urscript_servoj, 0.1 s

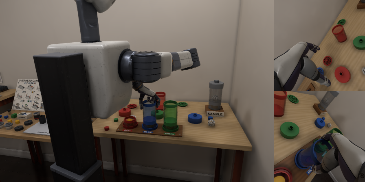R joints 87 14 -109 118 64 -109 157, 414 -58 965, 0 0 -100, 63 -77 0, 77, tips 9 3 124, 27 94 125, 7 96 124, -10 43 56, -22 42 51. L joints 75 56 -73 119 57 -71 49, 542 184 1077, 3 -1 -100, -96 26 -3, 96, tips 15 12 123, 24 -105 124, 6 -105 125, -10 -40 66, -21 -39 59. Torso joints 771. Base. Camera -520 -517 1391, 83 47 -30, 48 -87 -5
servoj([1.5246, 0.2375, -1.8938, 2.0603, 1.1192, -1.8989, 2.7346]) # right
rq_move(50) # right
set_thumb([0.009, 0.003, 0.124]) # right
set_index([0.027, 0.094, 0.125]) # right
set_middle([0.007, 0.096, 0.124]) # right
set_ring([-0.010, 0.043, 0.056]) # right
set_little([-0.022, 0.042, 0.051]) # right
servoj([1.3133, 0.9783, -1.2679, 2.0762, 0.9952, -1.2477, 0.8536]) # left
rq_move(0) # left
set_thumb([0.015, 0.012, 0.123]) # left
set_index([0.024, -0.105, 0.124]) # left
set_middle([0.006, -0.105, 0.125]) # left
set_ring([-0.010, -0.040, 0.066]) # left
set_little([-0.021, -0.039, 0.059]) # left
set_torso([0.771])
set_base([0.000, 0.000, 0.0000])

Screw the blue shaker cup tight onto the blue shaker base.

servoj([1.5351, 0.2350, -1.8957, 2.0611, 1.1313, -1.8948, 2.7404]) # right
rq_move(0) # right
set_thumb([0.012, -0.014, 0.122]) # right
set_index([0.025, 0.106, 0.124]) # right
set_middle([0.006, 0.109, 0.125]) # right
set_ring([-0.010, 0.042, 0.058]) # right
set_little([-0.022, 0.041, 0.052]) # right
servoj([1.3080, 0.7852, -1.2997, 1.9044, 0.9272, -1.2569, 0.8655]) # left
set_middle([0.006, -0.106, 0.125]) # left
set_ring([-0.010, -0.040, 0.065]) # left
set_torso([0.769])
set_base([0.000, 0.000, 0.0004])
